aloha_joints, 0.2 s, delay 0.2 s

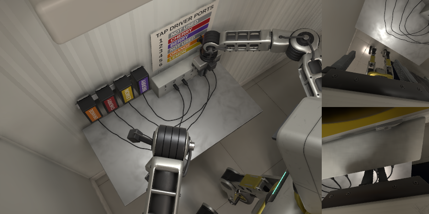R joints 101 44 -115 76 -78 76 -134, 525 -300 57, -1 0 -100, -29 -96 0, 14. L joints 138 38 -106 100 -51 98 -120, 373 152 326, 0 0 -100, 0 -100 0, 110. Torso joints 427. Base. Camera 314 254 967, 25 -31 -92, -78 -63 0
[2.415, 0.659, -1.858, 1.753, -0.886, 1.710, -2.095, 1.00, 1.757, 0.773, -2.003, 1.331, -1.360, 1.324, -2.343, 0.12, 0.427, 0.000, 0.000, 0.000]

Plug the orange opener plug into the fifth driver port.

[2.411, 0.655, -1.860, 1.746, -0.887, 1.710, -2.099, 1.00, 1.740, 0.744, -1.993, 1.258, -1.355, 1.322, -2.383, 0.00, 0.427, 0.000, 0.000, 0.000]
